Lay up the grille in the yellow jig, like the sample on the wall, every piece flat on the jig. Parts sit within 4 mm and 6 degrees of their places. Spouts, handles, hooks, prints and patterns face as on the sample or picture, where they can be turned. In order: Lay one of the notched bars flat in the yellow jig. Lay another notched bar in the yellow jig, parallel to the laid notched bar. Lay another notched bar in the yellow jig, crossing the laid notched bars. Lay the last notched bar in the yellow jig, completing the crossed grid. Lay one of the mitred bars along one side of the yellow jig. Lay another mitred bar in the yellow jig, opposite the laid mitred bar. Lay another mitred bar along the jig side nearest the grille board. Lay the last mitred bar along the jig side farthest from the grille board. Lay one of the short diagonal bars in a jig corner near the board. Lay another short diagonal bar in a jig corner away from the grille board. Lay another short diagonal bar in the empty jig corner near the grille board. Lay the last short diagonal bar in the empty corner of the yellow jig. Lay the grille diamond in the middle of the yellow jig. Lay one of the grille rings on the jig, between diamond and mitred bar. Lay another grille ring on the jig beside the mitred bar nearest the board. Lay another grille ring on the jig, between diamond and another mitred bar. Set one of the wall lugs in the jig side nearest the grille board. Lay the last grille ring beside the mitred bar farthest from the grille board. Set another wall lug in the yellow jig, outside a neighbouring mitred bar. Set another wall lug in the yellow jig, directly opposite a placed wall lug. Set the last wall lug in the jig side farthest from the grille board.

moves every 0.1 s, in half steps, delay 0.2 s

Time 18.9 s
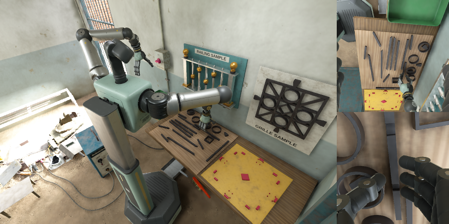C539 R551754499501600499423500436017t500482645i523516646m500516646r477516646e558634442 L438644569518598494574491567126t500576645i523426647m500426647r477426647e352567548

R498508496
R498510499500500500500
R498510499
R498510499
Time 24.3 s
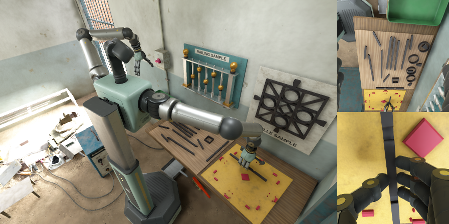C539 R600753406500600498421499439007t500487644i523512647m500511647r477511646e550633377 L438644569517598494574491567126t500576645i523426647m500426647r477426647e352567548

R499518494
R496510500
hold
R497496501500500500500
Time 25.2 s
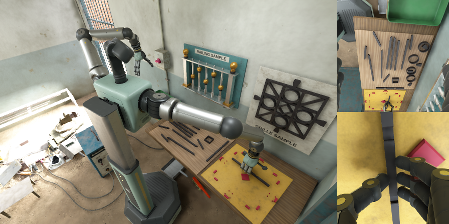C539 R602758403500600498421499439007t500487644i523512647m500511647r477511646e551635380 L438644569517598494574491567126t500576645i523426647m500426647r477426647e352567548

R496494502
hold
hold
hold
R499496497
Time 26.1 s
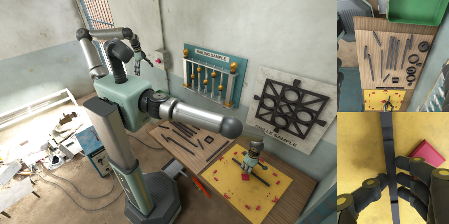C539 R603758403500600497421498439007t500486645i523511647m500511646r477511646e551635380 L438644569517598494574491567126t500576645i523426647m500426647r477426647e352567548

R497502501
R497504501
R497504498
R497506498
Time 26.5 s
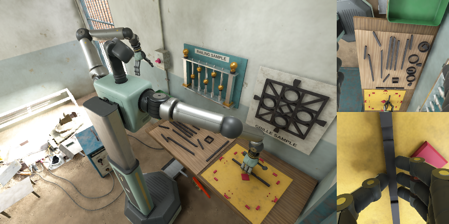C539 R603759403500600497421498439007t500486645i523511647m500511646r477511646e552635381 L438644569517598494574491567126t500576645i523426647m500426647r477426647e352567548

R497506501
R497502501
R497498501
R497496501
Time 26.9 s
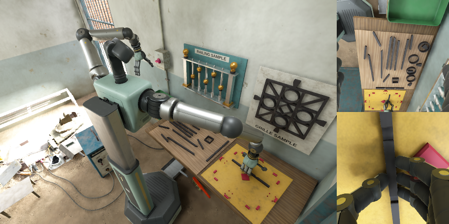C539 R603761402500600497421498439007t500486645i523511647m500511646r477511646e552636382 L438644569517598494574491567126t500576645i523426647m500426647r477426647e352567548

hold
hold
hold
hold
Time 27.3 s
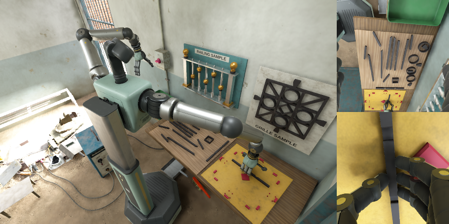C539 R603761402500600497421498439007t500486645i523511647m500511646r477511646e552636382 L438644569517598494574491567126t500576645i523426647m500426647r477426647e352567548

hold
R498496499t500506498i500496498m500497499r500497499
R498494499t500501500i500499500m500499500r500499500
R498490499t500499500i500501500m500501500r500501500
R497484501i500501500
R497472501t500499500i500501500m500501500r500501500
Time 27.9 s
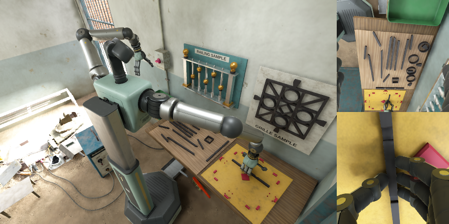C539 R603761402500600497421498439008t500486645i523511647m500511647r477511647e552636382 L438644569517598494574491567126t500576645i523426647m500426647r477426647e352567548

R494464501500502500500t500499500i500502500m500502500r500502500
R486462510500512500500t500497500i500505500m500504500r500504500
R475462525500526500500m500504500r500504500
R460468538500542500500
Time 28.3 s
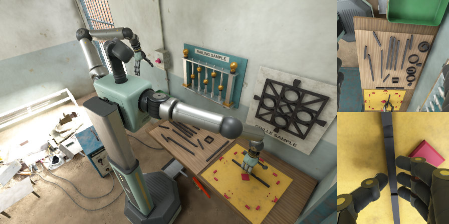C539 R602756403500600497421498439010t500485645i523513647m500513647r477513647e551634379 L438644569517598494574491567126t500576645i523426647m500426647r477426647e352567548

R449476551502552501500m500502500
R444484557502558501500t500499500
R441488560500562500500
R441494560500564500500
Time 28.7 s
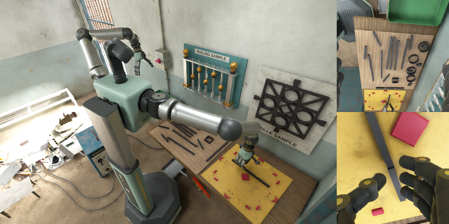C539 R595750411500600497407499464016t500482645i523517647m500516647r477516647e549632375 L438644569517598494574491567126t500576645i523426647m500426647r477426647e352567548

R441496560502564501500
R440498559502562501500
R440498559500562500500
R440500562500564500500
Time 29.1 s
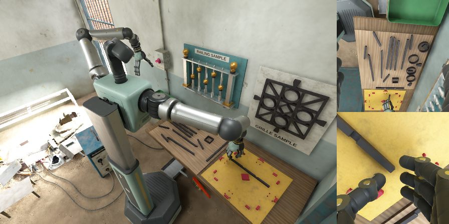C539 R583748424500600498401500510018t500482645i523517647m500517647r477516647e549632376 L438644569517598494574491567126t500576645i523426647m500426647r477426647e352567548

R445502558500562500500
R449506551500556500500e518502535
R456508544500548500500
R466510536503536499500
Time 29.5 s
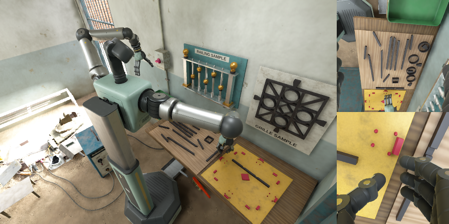C539 R571749437500600498415501553018t500482645i523517647m500517647r477516647e552634381 L438644569517598494574491567126t500576645i523426647m500426647r477426647e352567548

R474516524502526501500
R484518511500514500500
R495514504
R498508499
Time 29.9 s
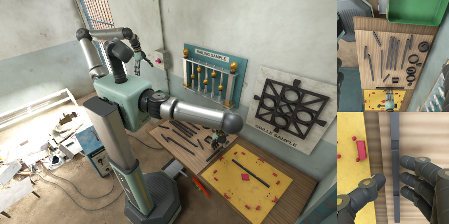C539 R563752445500600498434501575018t500482645i523517647m500517647r477517647e554635387 L438644569518598494574491567126t500576645i523426647m500426647r477426647e352567548

R498502499500500500500
hold
hold
R499506497
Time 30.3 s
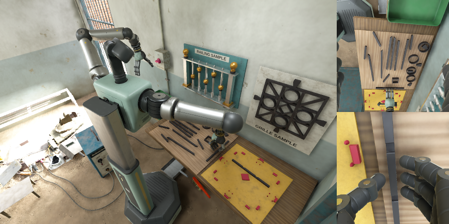C539 R563754445500600498435502576018t500482645i523517647m500517647r477517647e555636389 L438644569518598494574491567126t500576645i523426647m500426647r477426647e352567548

R499516497
R498520499
R498520499500502500500
R497516498
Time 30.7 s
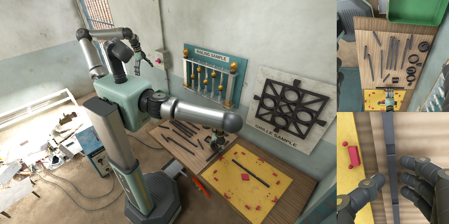C539 R563757445500600498435502576018t500482645i523517647m500517647r477517647e555636389 L438644569518598494574491567126t500576645i523426647m500426647r477426647e352567548

R498510499
R498504499
hold
hold
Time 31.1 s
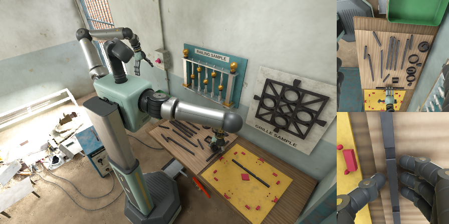C539 R563760445500600498436502577018t500482645i523517647m500517647r477517647e556638391 L438644569517598494574491567126t500576645i523426647m500426647r477426647e352567548

hold
hold
hold
R499500497
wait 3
Rt500504500i500496500m500497500r500496500
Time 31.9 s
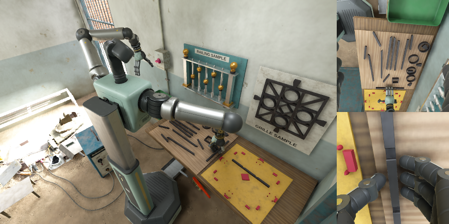C539 R563760445500600498436502577017t500482645i523517647m500517647r477517647e556638391 L438644569518598494574491567126t500576645i523426647m500426647r477426647e352567548

R497500498t500505500i500494500m500495500r500495500
Rt500505500r500495500
Rt500505500i500494500m500495500r500495500
Rt500501500i500494500m500495500r500499500
Rt500501499i500499499m500499499r500499499
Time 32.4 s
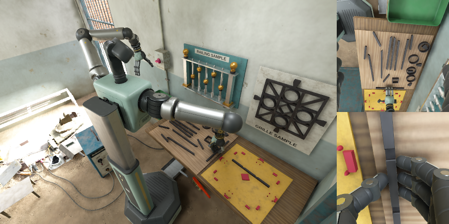C539 R563760445500600498436502577010t500485645i523512647m500513647r477513647e556638391 L438644569518598494574491567126t500576645i523426647m500426647r477426647e352567548

R498502499t500507497i500497498m500498498r500497498
Rt500513495i500495498m500496498r500494498
Rt500515493i500493497m500493497r500492497
Rt500514494
R498492499i500492497
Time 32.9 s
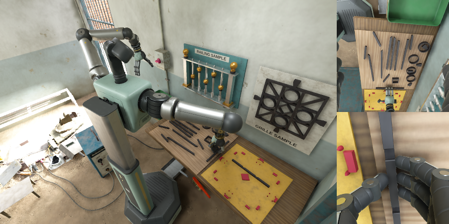C539 R563760445500600498436502577008t500486645i523511647m500512646r477512646e556638391 L438644569518598494574491567126t500576645i523426647m500426647r477426647e352567548

R498484499
R499472502
R499462497501498498500
R504460482503486499500
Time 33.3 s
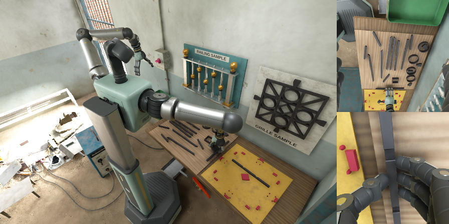C539 R563759445500600498436502577007t500487645i523511647m500512646r477512646e555637390 L438644569517598494574491567126t500576645i523426647m500426647r477426647e352567548

R513466461500472500500
R523474441500458500500
R529480426500446500500
R534488415501440498500
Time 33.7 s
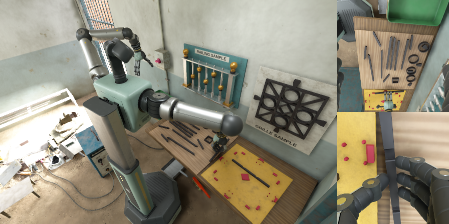C539 R565751439500600498426501567007t500487645i523511647m500512646r477512646e553635383 L438644569518598494574491567126t500576645i523426647m500426647r477426647e352567548

R535492413501436498500
R532494414500438500500
R534496415500438500500
R534498415500436500500
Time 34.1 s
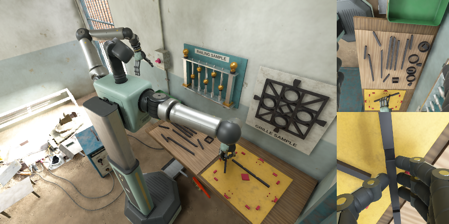C539 R573750421500600499404500528007t500487645i523511647m500512646r477512646e546632371 L438644568518598494574491567126t500576645i523426647m500426647r477426647e352567548

R532498414500436500500
R533500412499436497500e479498477
R532504414499438497500e484500481
R529508426499444497500e494502491
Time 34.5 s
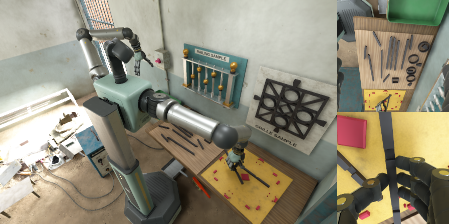C539 R580750403499600499402499482007t500487645i523511647m500512646r477512646e541630364 L438644569517598494574491567126t500576645i523426647m500426647r477426647e352567548

R524512435498452499500
R518516452500464500500
R511518467500474500500
R503520483498486499500
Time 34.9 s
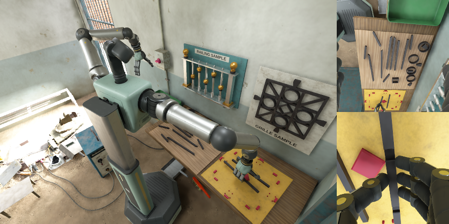C539 R587753387499600498416499446007t500487645i523511647m500512646r477512646e538629361 L438644568517598494574491567126t500576645i523426647m500426647r477426647e352567549

R499518494
R498510499
hold
hold
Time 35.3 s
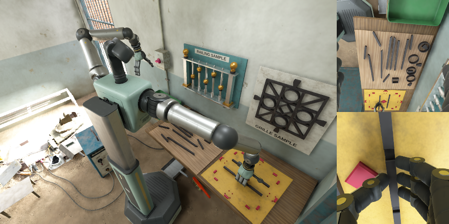C539 R588757384499600498421498439007t500487645i523511647m500512646r477512646e541630364 L438644569517598494574491567126t500576645i523426647m500426647r477426647e352567549

hold
R497496501
hold
R496496502502500501500
R496496502
hold
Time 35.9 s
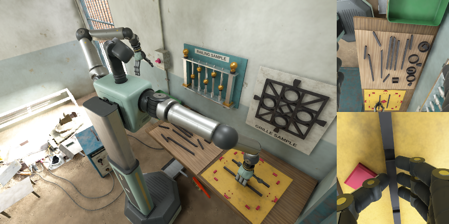C539 R588758384500600498421498439007t500487645i523511647m500512646r477512646e541630364 L438644569517598494574491567126t500576645i523426647m500426647r477426647e352567549

R497496501
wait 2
R497498501
R498500499502502501500
hold
R497498501
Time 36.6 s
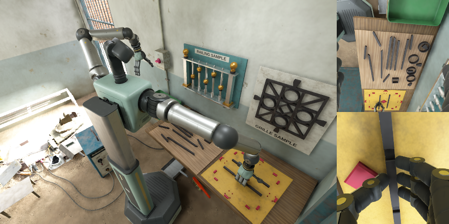C539 R588758384499600498421498439007t500487645i523511647m500512646r477512646e541631364 L438644569517598494574491567126t500576645i523426647m500426647r477426647e352567549

R497500501
R497502498
R497504498
R498506499
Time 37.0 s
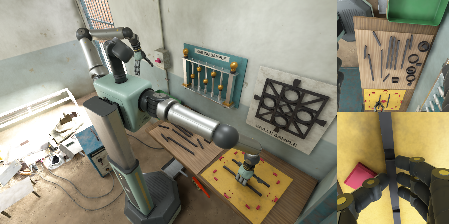C539 R588759384499600499420498439007t500487645i523511647m500512646r477512646e541631365 L438644569517598494574491567126t500576645i523426647m500426647r477426647e352567549

R497506501
R497504501
hold
R497498501503500499500
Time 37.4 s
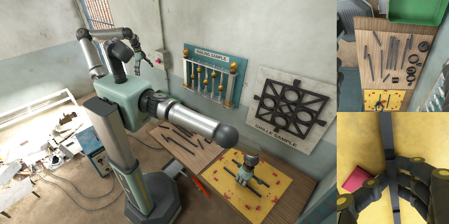C539 R588761384499600499420498440007t500487645i523511647m500512646r477512646e542631366 L438644569517598494574491567126t500576645i523426647m500426647r477426647e352567549

hold
hold
R497500501t500510496i500495498m500495498r500494498
R497498501500500500500t500503499i500498500m500498500r500498500
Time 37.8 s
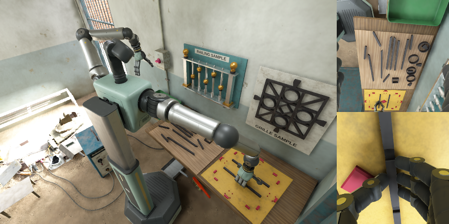C539 R588761384499600500420499440007t500487645i523511646m500512646r477512646e542631366 L438644569518598494574491567126t500576645i523426647m500426647r477426647e352567549

R497492501t500499500i500501500m500501500r500501500
R498486499
R498474499t500499500i500501500m500501500
R496464502i500501500m500501500r500501500
